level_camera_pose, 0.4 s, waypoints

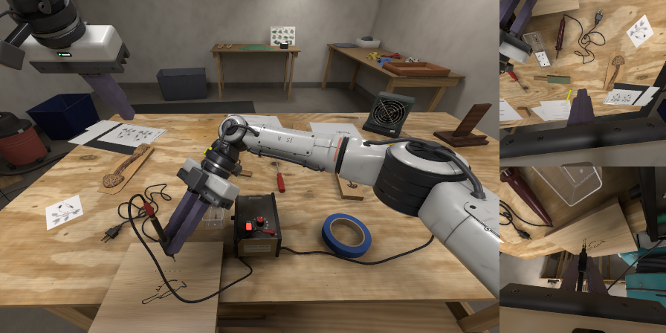R -159 375 218, -51 64 -57, 75 0 -67, 18. L -264 182 409, -1 90 43, -100 0 -2, 0. Base. Head 0 39. Camera 469, 0 63 78, 100 0 0
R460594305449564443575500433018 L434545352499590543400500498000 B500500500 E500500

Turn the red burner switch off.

R460594305449564443575500433000 L434545352500590543400501499000
